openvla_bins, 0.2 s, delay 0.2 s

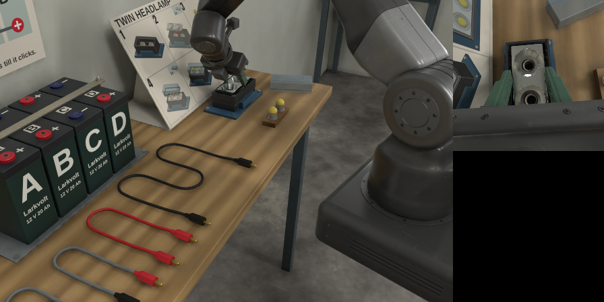R 22 -200 1215, 29 32 90, 89 26 -38, 47. Base. Camera 585, 0 -83 -56

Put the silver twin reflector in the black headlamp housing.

128 128 128 128 128 128 143 128 128 128
